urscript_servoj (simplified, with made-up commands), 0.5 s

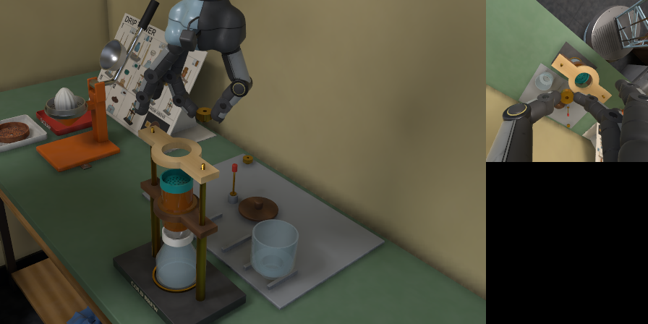R joints 30 33 34 123 -33 34 -123, 597 -17 392, 0 0 -100, -87 49 0, 21, tips 0 -23 175, 30 95 176, 0 21 177, -30 100 175. Torso joints 793. Base. Camera 448 -808 771, 23 83 -51, 97 -23 6
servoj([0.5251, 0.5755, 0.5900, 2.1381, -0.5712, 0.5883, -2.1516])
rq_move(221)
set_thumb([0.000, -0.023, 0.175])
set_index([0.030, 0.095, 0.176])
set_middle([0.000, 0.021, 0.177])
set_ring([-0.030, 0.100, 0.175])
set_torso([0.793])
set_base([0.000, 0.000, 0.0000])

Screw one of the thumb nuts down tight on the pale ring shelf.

servoj([0.6237, 0.6169, 0.6023, 2.1517, -0.6517, 0.5654, -2.3666])
rq_move(245)
set_thumb([0.000, -0.015, 0.172])
set_middle([0.000, 0.009, 0.173])
set_ring([-0.030, 0.099, 0.175])
set_base([0.000, 0.000, -0.0001])
